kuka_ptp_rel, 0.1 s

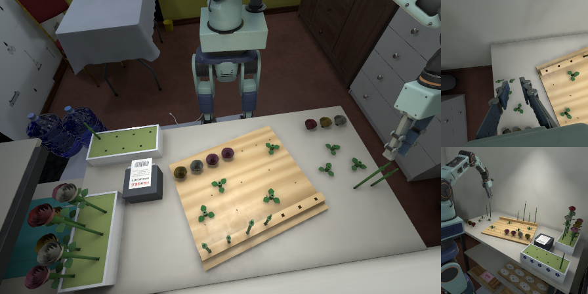R joints -33 57 10 51 -18 57 30, 636 427 1047, 29 7 -95, 27 -96 1, 30. Torso joints 450. Base. Camera 904 -18 1524, -53 -3 -85, 2 100 -5

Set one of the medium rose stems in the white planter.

PTP_REL {A1 -0.25, A2 1.11, A3 -0.14, A4 -0.67, A5 -0.08, A6 -0.44, A7 0.18}
